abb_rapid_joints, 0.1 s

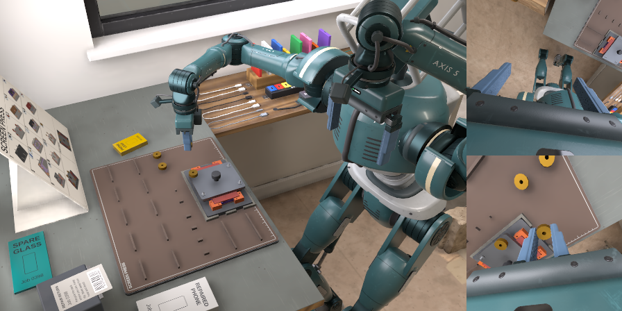R joints 75 78 -69 111 -91 98 -113, 397 -388 88, 1 -1 -100, -57 -82 1, 23. L joints 157 32 -113 83 143 -112 50, 347 177 436, 0 0 -100, 0 -100 0, 110. Torso joints 354. Base. Camera 879 600 936, -42 -65 -64, -83 55 -2
T_ROB_R: MoveAbsJ [75.5,77.6,-68.5,110.5,-91.1,98.0,-113.2], vmax, fine, tool0;
T_ROB_R: g_MoveTo 23.4;
T_ROB_L: MoveAbsJ [156.7,32.1,-113.2,83.5,143.1,-112.3,50.5], vmax, fine, tool0;
T_ROB_L: g_MoveTo 110.0;
Set_torso [353.7];
Set_base [0.0,0.0,0.0];

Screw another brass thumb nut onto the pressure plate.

T_ROB_R: MoveAbsJ [76.9,73.3,-68.7,118.6,-89.4,99.7,-126.9], vmax, fine, tool0;
T_ROB_R: g_MoveTo 19.0;
Set_base [0.1,0.0,0.0];
